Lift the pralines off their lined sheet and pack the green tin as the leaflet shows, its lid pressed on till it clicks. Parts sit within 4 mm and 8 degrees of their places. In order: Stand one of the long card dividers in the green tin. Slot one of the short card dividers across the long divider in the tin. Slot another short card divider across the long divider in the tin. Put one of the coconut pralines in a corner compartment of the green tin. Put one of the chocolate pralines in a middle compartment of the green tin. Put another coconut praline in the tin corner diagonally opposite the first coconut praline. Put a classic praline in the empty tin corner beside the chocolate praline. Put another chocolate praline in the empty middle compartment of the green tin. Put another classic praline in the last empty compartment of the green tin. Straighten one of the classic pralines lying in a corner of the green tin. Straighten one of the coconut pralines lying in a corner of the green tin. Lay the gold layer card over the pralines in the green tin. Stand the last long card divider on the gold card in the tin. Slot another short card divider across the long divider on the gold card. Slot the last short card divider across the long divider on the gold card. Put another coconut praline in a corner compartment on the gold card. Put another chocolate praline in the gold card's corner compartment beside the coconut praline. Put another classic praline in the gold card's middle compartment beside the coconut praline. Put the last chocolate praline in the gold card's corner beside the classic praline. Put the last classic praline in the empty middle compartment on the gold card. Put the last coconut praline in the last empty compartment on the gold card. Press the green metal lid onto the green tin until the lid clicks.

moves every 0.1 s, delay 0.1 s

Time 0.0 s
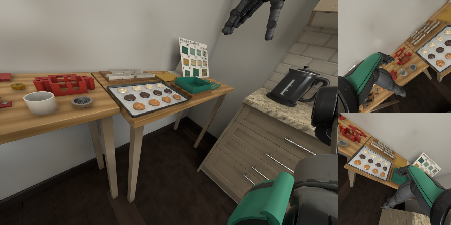C533 R549487341500600501442499582096t515488623i521606624m504606625r487607622l472604602e597512297 L451485307500600501558501418096t515512623i521394624m504394625r487393622l472396602e430485225 E463517

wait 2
Li501500500r500511501l500502501
Li502500500m501500500r500542494l502524507
Li502500500m502500500r502563467l506554496
Lr503550448l507561468
Ll505538455
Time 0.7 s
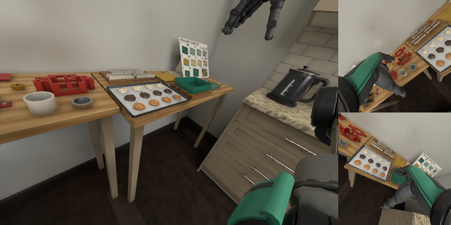C533 R549487341500600501442499582096t515488623i521606624m504606625r487607622l472604602e597512297 L451485307500600501558501418096t515512623i523395624m505394625r488438613l474424609e430485225 E463517

Ll501511465
Ll500500486
Lr500500495l501500495
Rm500498500 Ll501499497
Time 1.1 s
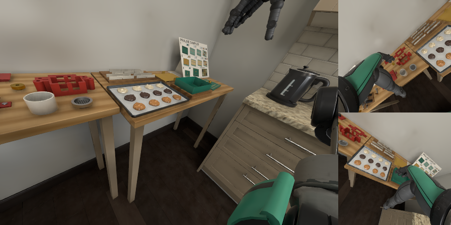C533 R549487341500600501442499582096t515488623i521606624m504606625r487607622l472604602e597512297 L451485307500600501558501418096t515512623i523394624m506394625r490460571l478462563e430485225 E463517

Ri498500500m500481499r500489501l500498501 Ll500499497
Ri496500500m500456485r500458494l502476507 Ll500499499
Ri495500500m502445462r502437467l506446496
Rm502460456r503450448l507439468
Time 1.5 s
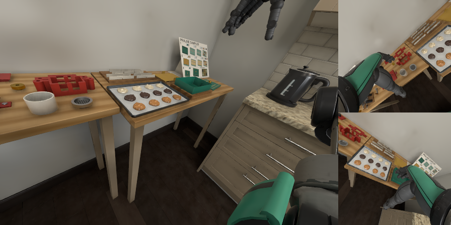C533 R549487341500600501442499582091t515488623i519605624m504583622r487589622l472597606e597512297 L451485307500600501558501418096t515512623i523394624m506394625r490460566l479461560e430485225 E463517

Ri498500500l505462455
Rl501489465
Rm500499494l500500486
Rm500500495r500501495l501500495
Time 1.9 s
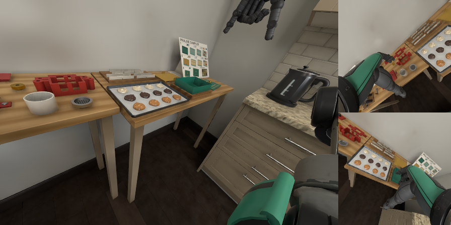C533 R549487341500600501442499582071t515488623i516605624m506544579r490540571l479538566e597512297 L451485307500600501558501418096t515512623i523394624m506394625r490460566l479461560e430485225 E463517

Rl501501497
R500501500l500501497
Rr500500499l500501499e502499499 Le498498499
L500501500
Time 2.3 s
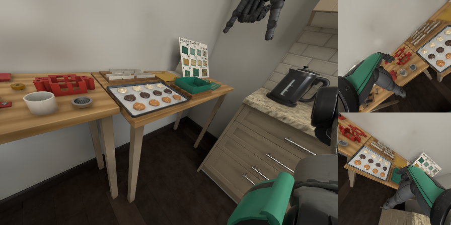C533 R549487341500600501442499582072t515488623i515605624m506544574r490541567l479539560e597512297 L451485307500600501558501418096t515512623i523394624m506394625r490460566l479461560e430485225 E463517

Re505497497 Le496495497
Re506496496 Le496494497
Re507495496 Le496492496
Re507496496 Le495493497
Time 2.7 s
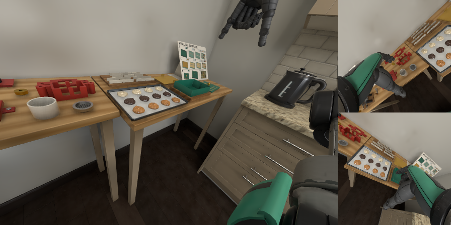C532 R548491343500600501442499581072t515488623i515606624m506544574r490540566l479539560e597514298 L449489309500600501558501418096t515512623i523394624m506394625r490460566l479461560e428487225 E463517

Re508495495 Le495491496
R500501500e509494494 L500501500e495490496
Re509493493 Le495490495
Re510493493 Le495489495
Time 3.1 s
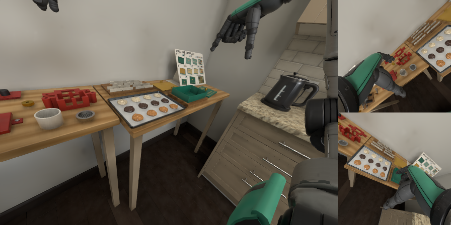C531 R545498346500600501442500581072t515488623i515606624m506544574r490540566l479539560e598519300 L447497312500600501558501419096t515512623i523394624m506394625r490460566l479461560e424490226 E463517

Re510492493 Le496488495
Re510491491 L500500499e496487494
R500501499e510490491 Le496487494
Re511489491 Le496486494
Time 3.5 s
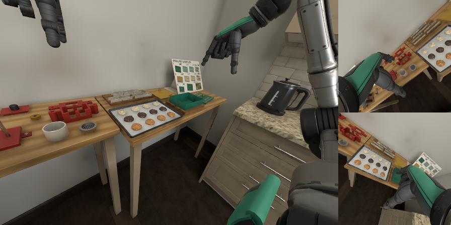C529 R541508351500600501441500581072t515488623i515606624m506544574r490540566l479539560e599525301 L444506315500600501559501419096t515512623i523394624m506394625r490460566l479461560e420495227 E463517

Re511488490 Le497485494
Re510489490 Le497486495
Re510489491 L500501500e498486495
R500501500e509488491 Le498485495
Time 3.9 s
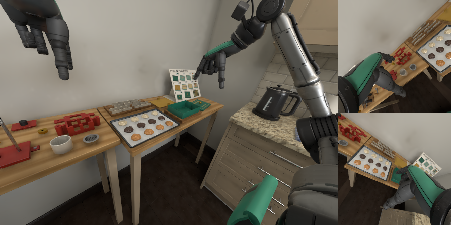C526 R537520356500600501440499580072t515488623i515606624m506544574r490540566l479539560e601531302 L439519320500600501559501420096t515512623i523394624m506394625r490460566l479461560e415499229 E463517

Re509488490 Le498486495
Re509487490 L501500499e498485495
Re509486490 Le499485495
R500500499e508486490 Le499485495
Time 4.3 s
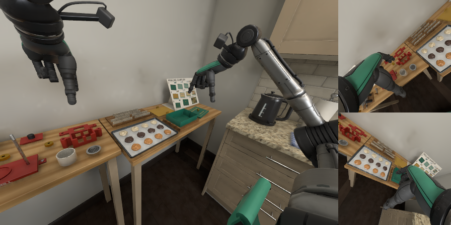C524 R534530360500600501440500580072t515488623i515606624m506544574r490540566l479539560e601537303 L436529324500600501560501420096t515512623i523394624m506394625r490460566l479461560e411504231 E463517

Re508486491 Le499486496
Re507486491 Le499486496
Re507486491 Le500485496
Re507486492 L500500499e500486496
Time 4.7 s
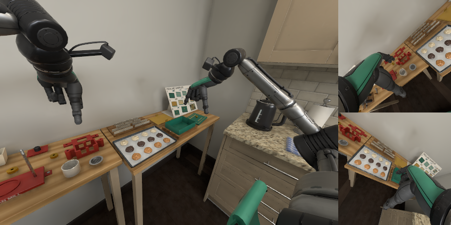C522 R530541364500600501440500580072t515488623i515606624m506544574r490540566l479539560e601542303 L433540328500600501560501420096t515512623i523394624m506394625r490460566l479461560e408509233 E463517

R501500499e506487492 Le500487497
Re506487493 Le500488498
Re505486493 Le500487498
R500499500e505485493 Le500486498
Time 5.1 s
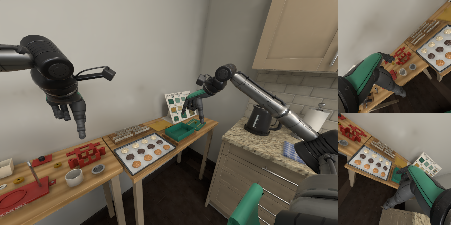C521 R528551367500600500440500580072t515488623i515606624m506544574r490540566l479539560e601545303 L431549331500600501560501420096t515512623i523394624m506394625r490460566l479461560e406512235 E463517

Re506484493 Le500485498
Re506483492 L500500499e500485498
Re506482492 Le500485498
Re505483493 Le501485499
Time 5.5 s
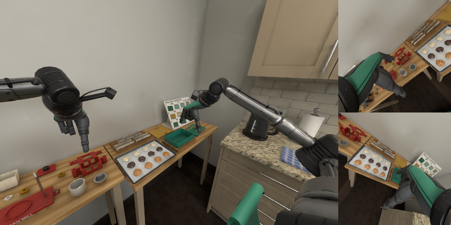C519 R525561370500600501440500580072t515488623i515606624m506544574r490540566l479539560e601548304 L428560334500600501560501420096t515512623i523394624m506394625r490460566l479461560e404516237 E463517

Re504484494 L501500500e501486499
R500499499e504485494 Le500488500
Re504483494 Le500487500
Re504481494 L500499499e500485500
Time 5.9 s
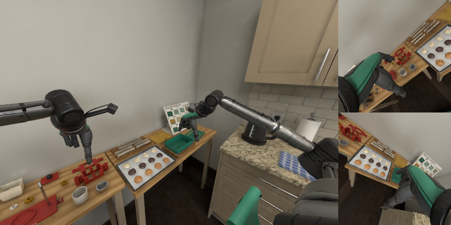C518 R523572373500600501440500580072t515488623i515606624m506544574r490540566l479539560e601550303 L426571336500600501560501420096t515512623i523394624m506394625r490460566l479461560e402520239 E463517

Re504482495 Le500486500
Re503485496 Le500488500
Re502488496 Le500490500
Re502490497
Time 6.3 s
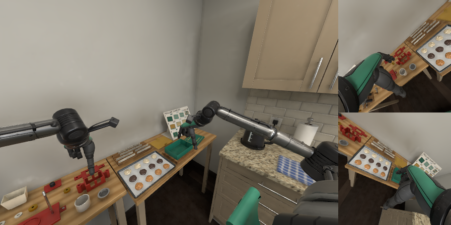C517 R522581374500600500440500580072t515488623i515606624m506544574r490540566l479539560e601553303 L425579338500600501560501420096t515512623i523394624m506394625r490460566l479461560e401524241 E463517

Re502489497 L500499500e500492500
R501500499e502490498 Le500493500
Re502491498 Le500493500
hold
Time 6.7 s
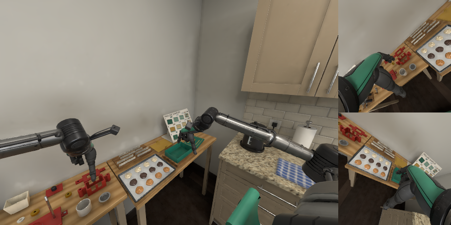C517 R522586375500600501440500580072t515488623i515606624m506544574r490540566l479539560e601554303 L425585338500600501560501420096t515512623i523394624m506394625r490460566l479461560e401526242 E463517

Re501494499 Le500495500
L500499499
Re501494499 Le500495500
R500500499
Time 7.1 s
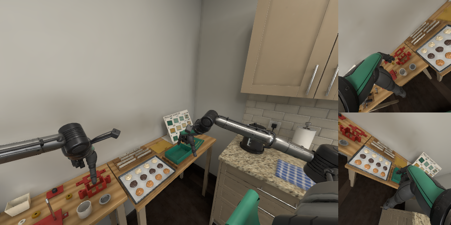C517 R522589375500600501440500580072t515488623i515606624m506544574r490540566l479539560e601554302 L424587338499600501560501420096t515512623i523394624m506394625r490460566l479461560e401527242 E463517

hold
L500500500
hold
hold
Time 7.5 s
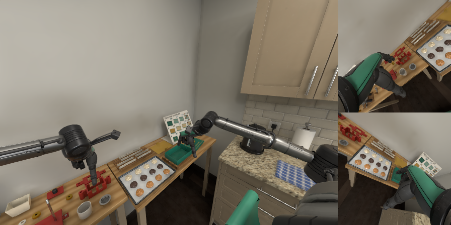C517 R522590375500600501440500580072t515488623i515606624m506544574r490540566l479539560e601554302 L424588339500600501560501420096t515512623i523394624m506394625r490460566l479461560e401527242 E463517

hold
B501498499
B504493498
B509487497
B513481496
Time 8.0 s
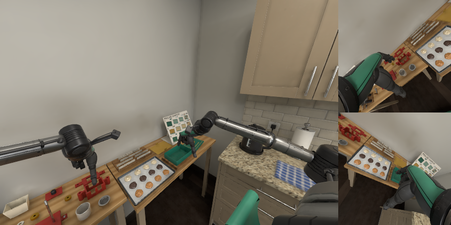C517 R522589376500600501440499580072t515488623i515606624m506544574r490540566l479539560e601554303 L424588339500600501560501420096t515512623i523394624m506394625r490460566l479461560e401528243 E463517

B517475494
B520469492
B523464490
B526459489
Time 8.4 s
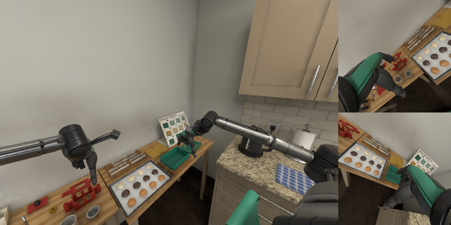C517 R522590375500600501440499580072t515488623i515606624m506544574r490540566l479539560e602554303 L424588339500600501560501420096t515512623i523394624m506394625r490460566l479461560e401527242 E463517

B530455489
B532451488
B534447486
B536444486
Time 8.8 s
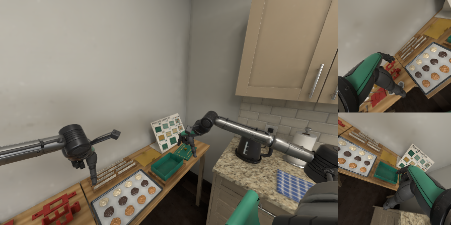C517 R522589375500600501440499580072t515488623i515606624m506544574r490540566l479539560e600554300 L424588339500600501560501420096t515512623i523394624m506394625r490460566l479461560e400527239 E463517

B538442485
B538441485
B539440485
B539440485
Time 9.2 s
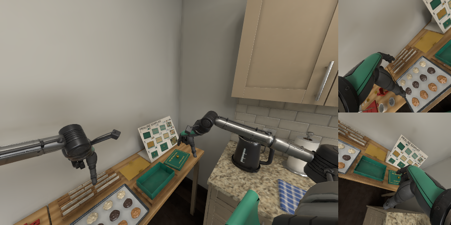C517 R522590375500600501440499580072t515488623i515606624m506544574r490540566l479539560e601554302 L424588339500600501560501420096t515512623i523394624m506394625r490460566l479461560e401527242 E463517

B539440484
B538441485
B537443486
B535446486
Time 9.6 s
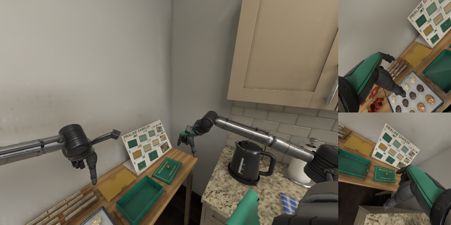C517 R521590375500600501440500580072t515488623i515606624m506544574r490540566l479539560e601554302 L424588338499600501560501420096t515512623i523394624m506394625r490460566l479461560e401527242 E463517

B533449487
B530453488
B528457489
B525462490
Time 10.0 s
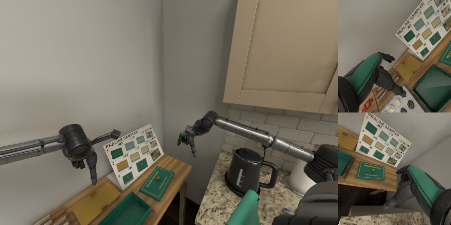C517 R521590375500600500440500580072t515488623i515606624m506544574r490540566l479539560e601554302 L424588338499600500560501420096t515512623i523394624m506394625r490460566l479461560e401527242 E463517

B522467491
B518472493
B515478495
B510484496
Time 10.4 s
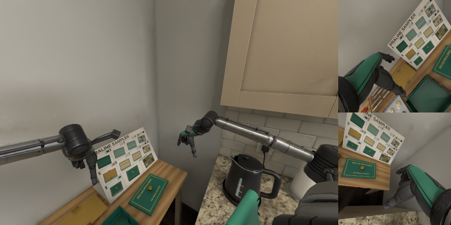C517 R521590375500600500440500580072t515488623i515606624m506544574r490540566l479539560e601554301 L424588338499600500560501420096t515512623i523394624m506394625r490460566l479461560e400527241 E463517

B506490497
hold
hold
hold
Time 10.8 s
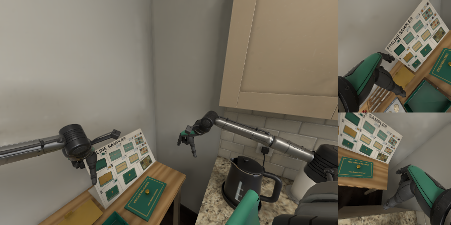C517 R521590375500600500440500580072t515488623i515606624m506544574r490540566l479539560e601554302 L424588338499600500560501420096t515512623i523394624m506394625r490460566l479461560e400527242 E463517

hold
hold
hold
hold
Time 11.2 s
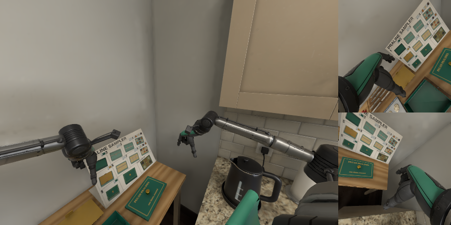C517 R521590375500600501440499580072t515488623i515606624m506544574r490540566l479539560e601554302 L424588339500600501560501420096t515512623i523394624m506394625r490460566l479461560e401527242 E463517

hold
hold
E503502
E520517
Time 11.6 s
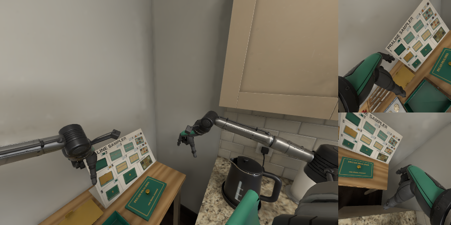C517 R522589375500600501440499580072t515488623i515606624m506544574r490540566l479539560e602554302 L425588339500600501560501420096t515512623i523394624m506394625r490460566l479461560e401527243 E463517

E550543
E584572
E610595
E623605
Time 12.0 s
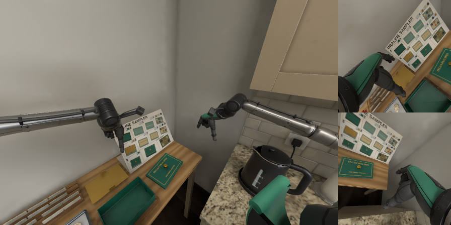C532 R564583363500600501466499594072t515488623i515606624m506544574r490540566l479539560e619548270 L460582356500600501534501406096t515512623i523394624m506394625r490460566l479461560e410521271 E480532

E618601
E597583
E563554
hold
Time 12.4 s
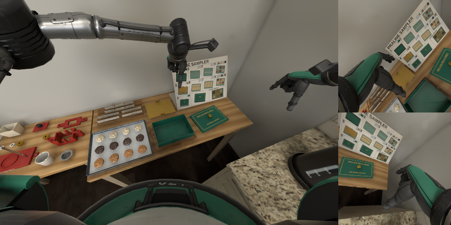C554 R616575325500600500509499600072t515488623i515606624m506544574r490540566l479539560e626539217 L520573363500600501491501400096t515512623i523394624m506394625r490460566l479461560e438513308 E505554

hold
hold
hold
hold
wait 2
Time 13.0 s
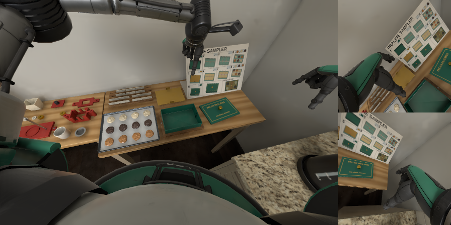C556 R620574320501600500514499599072t515488623i515606624m506544574r490540566l479539560e625539212 L526573363500600501486501401096t515512623i523394624m506394625r490460566l479461560e441512311 E508556

R501499500500499499500
R504498501499498497500
R509496503497496494500
R513494506495493491500
R515491510493489488500
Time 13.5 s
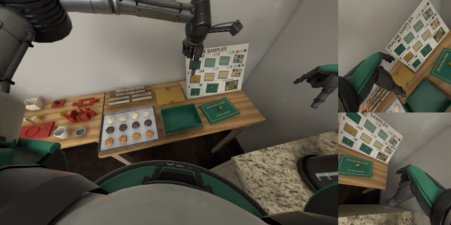C556 R623573321505600499510501599072t515488623i515606624m506544574r490540566l479539560e626537214 L526573363500600501486501401096t515512623i523394624m506394625r490460566l479461560e441512311 E508556

R515489515491486485500
R511488520490483484500
R504488526490479485500e499483538 Le500499500
R496491532489475487500e497492545
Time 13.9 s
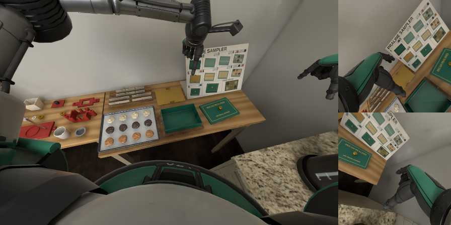C556 R630568328530595489488515598072t515488623i515606624m506544574r490540566l479539560e627527228 L526573363500600501486501401096t515512623i523394624m506394625r490460566l479461560e441512311 E508556

R485498538488471489500e493498553
R475505542489469492500e488501555
R466513540489468496500e485509553
R457523537490467501500e479521551
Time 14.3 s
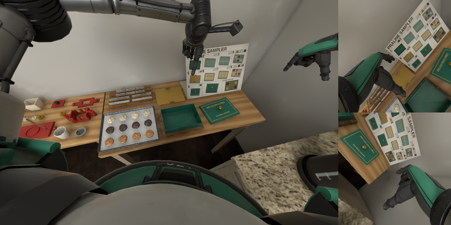C556 R625567342546588489457533584072t515488623i515606624m506544574r490540566l479539560e624526246 L526573363500600501486501401096t515512623i523394624m506394625r490460566l479461560e441512311 E508556

R451533532491467506500e477528545
R448541525491468510500e473533541
R446546517492469513500e471537534
R446549509494472516500e471540526
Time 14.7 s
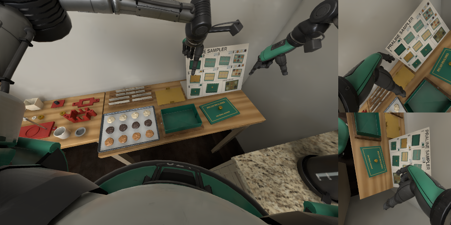C556 R604581356542591498421538547072t515488623i515606624m506544574r490540566l479539560e613537267 L526573363500600501486501401096t515512623i523394624m506394625r490460566l479461560e441512311 E508556

R449549503495476517500e471539519
R453546497496480517500e473535514
R459541493497484516500e477530509
R466534492498488514500e481524505
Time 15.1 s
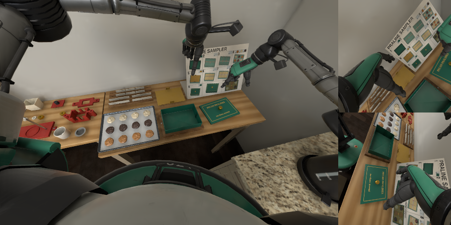C556 R580603359518598502402518511072t515488623i515606624m506544574r490540566l479539560e601554276 L526573363500600501486501401096t515512623i523394624m506394625r490460566l479461560e441512311 E508556

R474526492498491512500e484519503
R483515494499494508500e489512501
R492507497
R498502499
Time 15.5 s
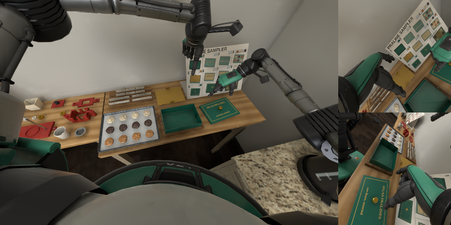C556 R568614356501600500400501496072t515488623i515606624m506544574r490540566l479539560e594562278 L526573363500600501486501401096t515512623i523394624m506394625r490460566l479461560e441512311 E508556

hold
hold
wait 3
L500500501
L498502503499500498500e495509502
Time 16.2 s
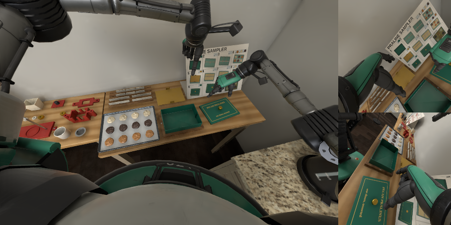C556 R568615356500600500400500496072t515488623i515606624m506544574r490540566l479539560e594563278 L526573363500600501486501401096t515512623i523394624m506394625r490460566l479461560e441512311 E508556

L496504507498500496500e489517503
L492507512498500494500e486524504
L486509517498500493500e480531503
L477513522498499493500e476536502
